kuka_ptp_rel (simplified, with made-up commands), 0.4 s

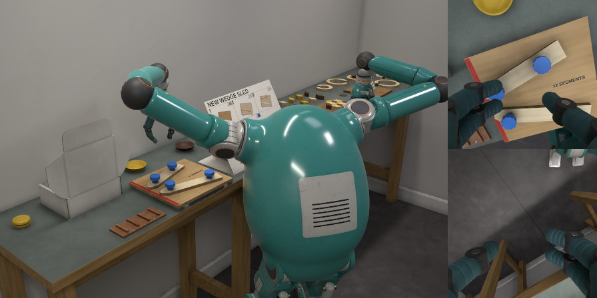R joints 137 118 -100 127 111 -98 -54, 318 -398 168, 0 0 -100, 0 100 0, 49, tips 0 -34 146, 12 32 147, -12 32 147. L joints 56 129 -29 122 -55 83 -54, 321 404 180, -1 0 -100, 18 -98 0, 42, tips 0 30 145, 12 -29 147, -12 -29 147. Torso joints 437. Base. Camera -1369 655 865, 88 -25 -40, -28 -96 0

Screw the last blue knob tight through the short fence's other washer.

R: GRIP(49.2)
L: PTP_REL {A1 -0.36, A2 -0.74, A3 1.32, A4 -0.54, A5 -0.04, A6 0.99, A7 0.59}
L: GRIP(41.4)
